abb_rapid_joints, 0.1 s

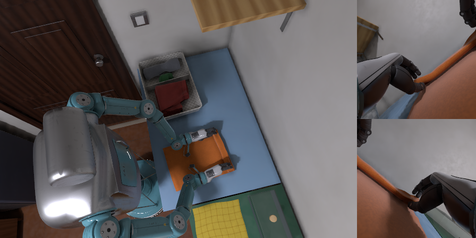R joints 48 18 -100 59 -56 -66 135, 592 -132 837, 80 0 -60, 60 0 80, 23, tips 15 28 124, 21 66 125, 4 66 125. L joints 55 5 -119 52 -38 -74 138, 590 72 836, 80 1 -60, -60 0 -80, 23, tips 15 -28 124, 21 -66 126, 4 -66 125. Torso joints 382. Base. Camera 363 -256 2044, 5 37 -93, 95 -32 -7
T_ROB_R: MoveAbsJ [47.6,17.6,-100.2,58.5,-55.9,-66.3,135.4], vmax, fine, tool0;
T_ROB_R: g_MoveTo 23.0;
T_ROB_R: Set_thumb [15.3,27.8,124.0];
T_ROB_R: Set_index [21.3,65.9,125.0];
T_ROB_R: Set_middle [4.3,65.6,125.2];
T_ROB_L: MoveAbsJ [54.6,5.3,-118.5,51.9,-38.1,-73.9,138.5], vmax, fine, tool0;
T_ROB_L: g_MoveTo 22.9;
T_ROB_L: Set_thumb [14.9,-27.7,124.0];
T_ROB_L: Set_index [21.0,-65.6,125.7];
T_ROB_L: Set_middle [4.2,-65.8,125.1];
Set_torso [382.1];
Set_base [0.0,0.0,0.0];

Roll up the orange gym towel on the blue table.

T_ROB_R: MoveAbsJ [47.3,18.3,-100.2,60.0,-55.9,-67.0,134.8], vmax, fine, tool0;
T_ROB_R: g_MoveTo 19.8;
T_ROB_R: Set_thumb [15.3,31.8,123.5];
T_ROB_R: Set_index [21.2,64.3,124.5];
T_ROB_R: Set_middle [4.2,64.4,124.8];
T_ROB_L: MoveAbsJ [54.8,6.2,-118.3,54.0,-37.9,-74.5,137.6], vmax, fine, tool0;
T_ROB_L: g_MoveTo 22.6;
T_ROB_L: Set_thumb [14.8,-27.4,124.2];
T_ROB_L: Set_index [21.1,-65.9,125.6];
T_ROB_L: Set_middle [4.3,-65.8,125.2];
Set_base [0.1,0.0,0.0];
